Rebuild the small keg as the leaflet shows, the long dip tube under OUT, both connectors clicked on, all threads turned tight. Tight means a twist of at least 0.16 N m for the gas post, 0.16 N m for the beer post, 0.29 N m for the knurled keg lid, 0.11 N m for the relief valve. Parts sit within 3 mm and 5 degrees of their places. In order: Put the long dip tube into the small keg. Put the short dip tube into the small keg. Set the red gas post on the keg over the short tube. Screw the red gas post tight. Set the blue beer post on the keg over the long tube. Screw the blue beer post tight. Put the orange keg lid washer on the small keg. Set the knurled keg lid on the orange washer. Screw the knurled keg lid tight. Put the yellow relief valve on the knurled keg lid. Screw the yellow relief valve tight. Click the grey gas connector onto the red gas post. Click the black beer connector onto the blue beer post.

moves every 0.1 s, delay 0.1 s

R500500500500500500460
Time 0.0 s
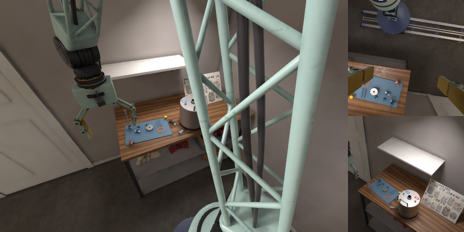C541 R429611355500600500409500459176e498449299

R499499504500500500460
R498499509500501500460
R495498520500502500460
R492496531500503500460
R490495542500503500460
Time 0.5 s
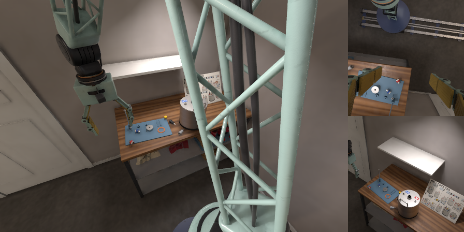C541 R427610361500600500408500461133e497450301

R488494549500504500460
R487494553501504500460
R487494556501504500460
R487493557502505500463
R486493558502505500500
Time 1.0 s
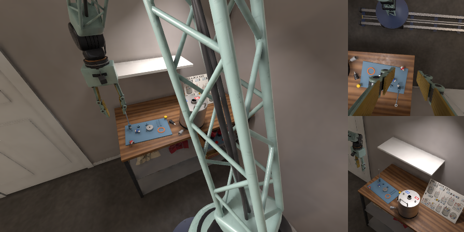C541 R421606388500600498405500468061e490457316

R486493556502505500500
R486494557502505500500
R487494555503504501500
R487494554503504501500
R488495550502504501500
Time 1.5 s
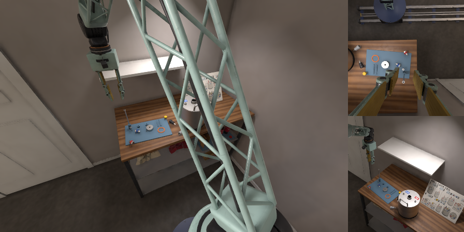C541 R413602418501600498403500476046e482468335

R488496546502504501500
R491497535503503500500
R494497522503502500500
R497499511
R499500505
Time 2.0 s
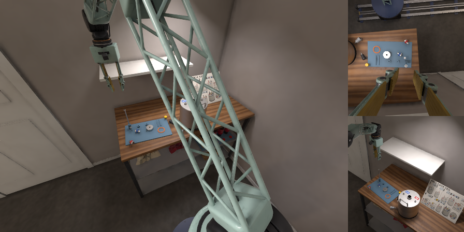C541 R409600437501600499402501482046e477479348

hold
hold
hold
R500502500
R500507500e501506500
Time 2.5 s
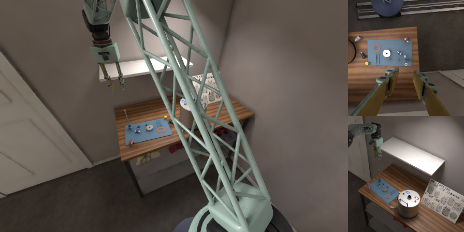C541 R409600437500600500402500482046e477479348

R500514500e501514500
R500521500e501520500
R500525500e500522501
R500524500e500522501
R500523500e500521500
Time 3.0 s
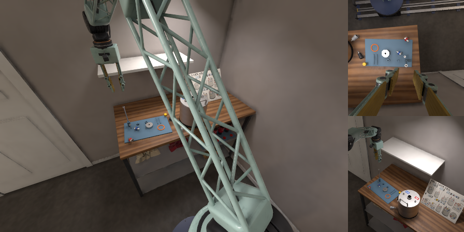C541 R409602437500600500402500482046e476478348

R500521500e501521500
R500521500e501521500
R500521500e501521500
R500521500e500521500
R500521500e501521500
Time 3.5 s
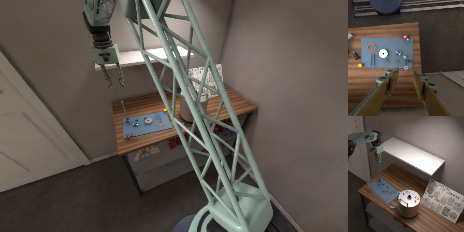C541 R409602437500600500402500482046e476478348

R500521500e501521500
R500521500e501521500
R500520500e501521500
R500517500e501521499
R500511500e501516499
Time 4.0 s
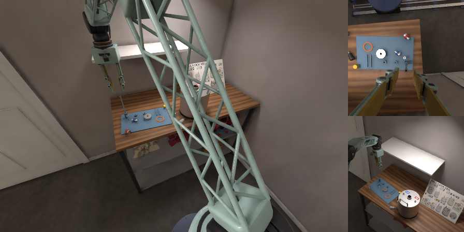C541 R409601437500600500402500482046e476478348

R500505500e501508500
hold
hold
hold
hold
R500504500500500500484
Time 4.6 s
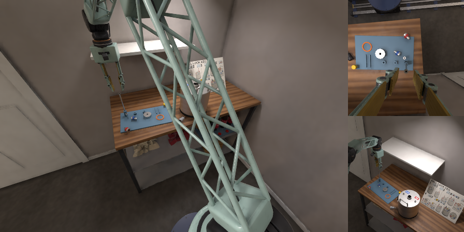C541 R409600437500600500402500482046e477479348

R500508500
R500512500499500501500
R500513499
R500513500
R500510499
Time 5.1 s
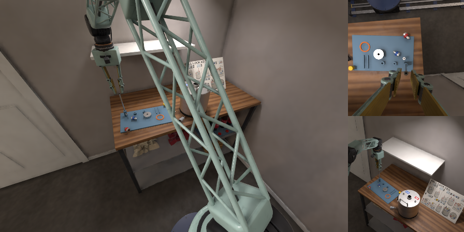C541 R409605437500600499402499481030e476480349

R500507500
R500504500
hold
R500501500
R500500500500500500479
hold
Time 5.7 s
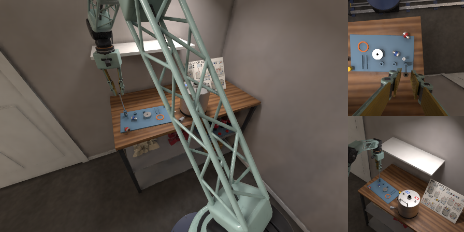C541 R409608437499600499402499482030e476481350

hold
hold
hold
hold
hold
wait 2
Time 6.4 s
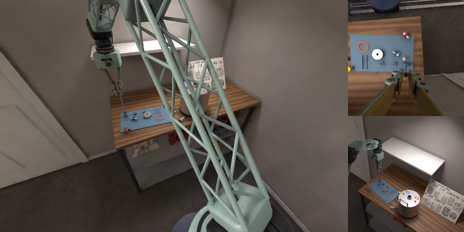C541 R409608437500600499402499481015e476481350

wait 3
R500497500
R500492500
R500484500
R500478500
R500474500
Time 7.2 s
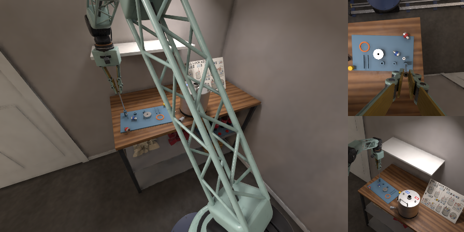C541 R409603437499600500402499482014e476480349

R501473500
R506471501500501500500
R513469502500503500500
R524468504499504500500
R533468506499505500500
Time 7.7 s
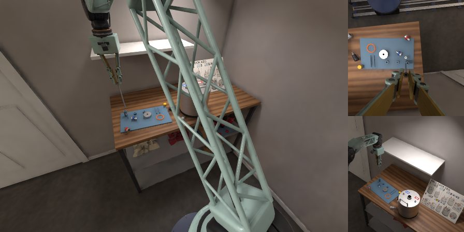C541 R412587438499600500401499484014e480475346

R541469508499506499500
R546471508499507499500
R549475509500507499500
R551476509500507499500
R552477509500507498500
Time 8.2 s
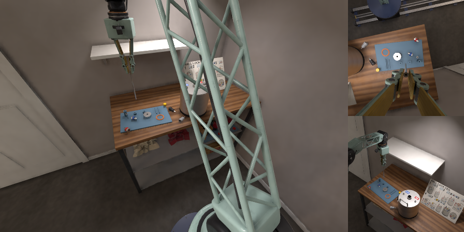C541 R436572442498600500400498496014e494467342

R553479510499507498500
R553480510499507498500
R553482510500507498500
R553482509500507498500
R554482509500507498500
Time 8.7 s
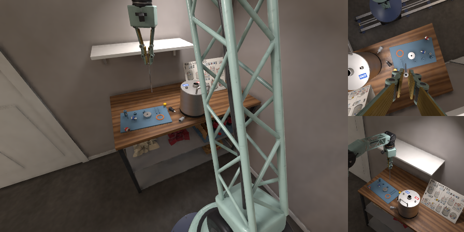C541 R464561447498600500400498509014e509461339

R554484510500507498500
R555485510500507498500
R556485511500508499500
R556487511500508499500
R555489510499507498500
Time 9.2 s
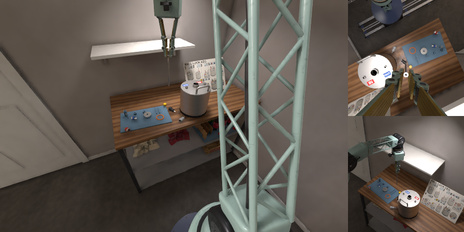C541 R497552453498600500403498524014e525458338

R553491509500507498500
R548494509500506498500
R541497507500505498500
R527503506500503498500
R515506503500502498500
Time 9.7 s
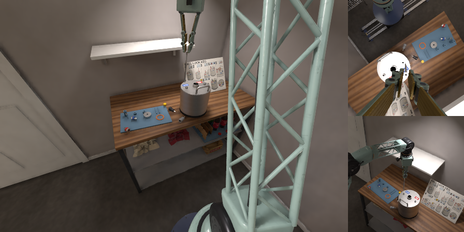C541 R520549457498600499406498534014e534458340

R505505501
R501503500
R499502500
hold
hold
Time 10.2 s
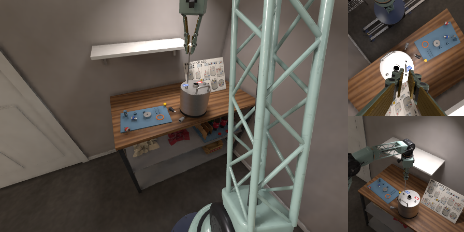C541 R521551457500600500406500535014e534458340

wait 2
R499502499
R498503497
R498504497
R498504496
R498505497
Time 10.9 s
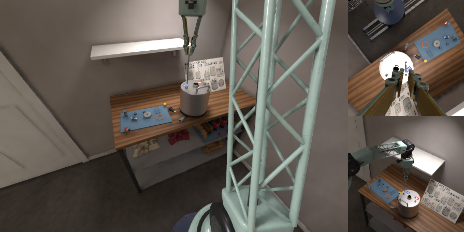C541 R521552456500600500406500535014e533458340

R499504497
R499504498
R499505499
R500505499
R500505500
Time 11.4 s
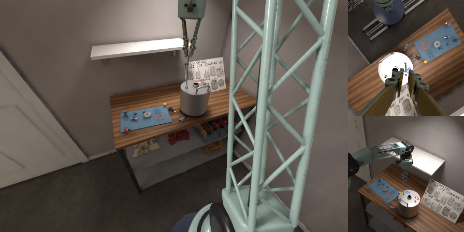C541 R520555455500600500406500535014e533458339

R500505500
hold
R500501500
hold
hold
R500509500
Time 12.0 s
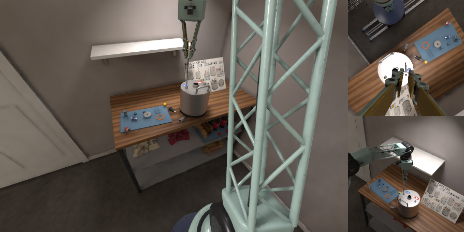C541 R520557455500600500406500535014e533458339

R500519500
R500531500
R500536500
R500540500
R500540500
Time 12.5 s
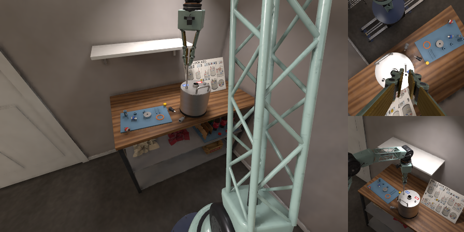C541 R520568455500600499406500535014e533459341

R500539500
R500539500
R500540499
R500539499
R499533500
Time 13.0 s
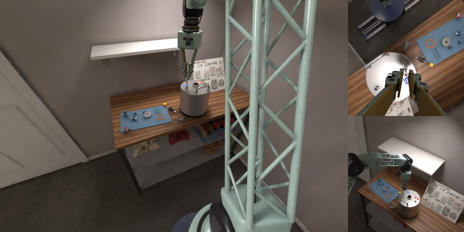C541 R520590455500600499406500535014e532462347

R499525500
R499517500
R499509500501500500513
hold
R499500501
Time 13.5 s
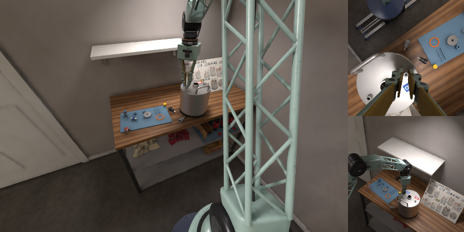C541 R520603455500600500406500535014e532465350

hold
R500500500
hold
hold
hold
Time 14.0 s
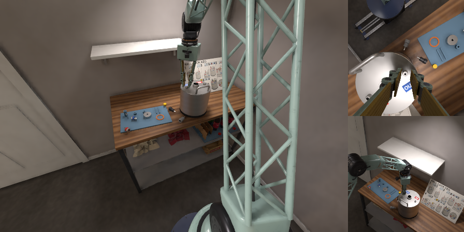C541 R520603455500600500406500535028e532464350

hold
R499497499
R496493499500499500518
R487490497500497500500
R477490495500494500500
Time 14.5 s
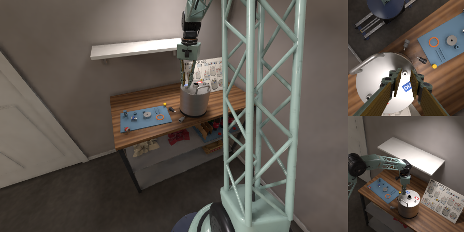C541 R519601455500600500406500534028e531464350

R464494492500492500500
R455499490500490500500
R450505488499488500500
R448509488499488501500
R447513488500488501500
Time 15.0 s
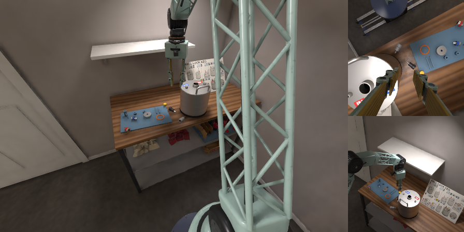C541 R499599450500600500402500519046e523463347

R446515488500488501500
R446517487500487501500
R445519488500487502500
R444519487500487502500
R444520488500486502500
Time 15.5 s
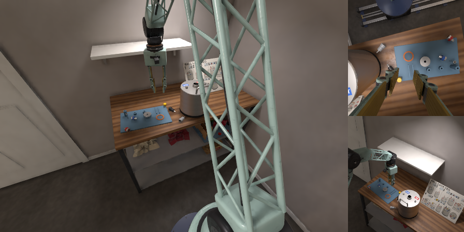C541 R470608443501600500400501495046e508466347

R445522488500486502500
R446523488500487502500
R447524488500487502500
R448524488500487502500
R448526488500487502500
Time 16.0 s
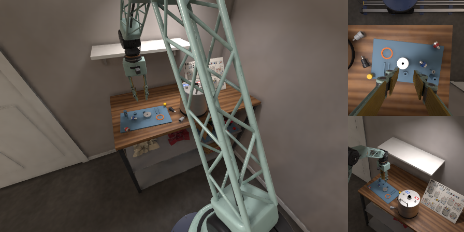C541 R438621436501600500405501468046e487475350

R449527488500487502500
R455527490500489502500
R464524492500491502500
R477519496500494502500
R488514498501496502500
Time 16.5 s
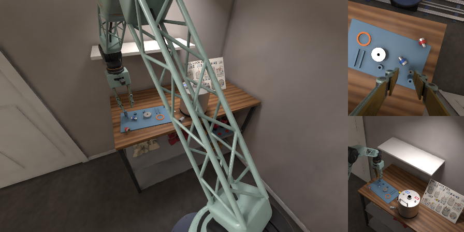C541 R416633431502600499413501451046e474483353

R496507500
R499504500
hold
hold
hold
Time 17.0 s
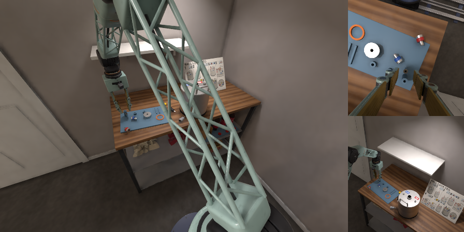C541 R413638430500600500415500448046e472485353

R501504500500500501484
R501508500
R501511500
R500512500
R500512500
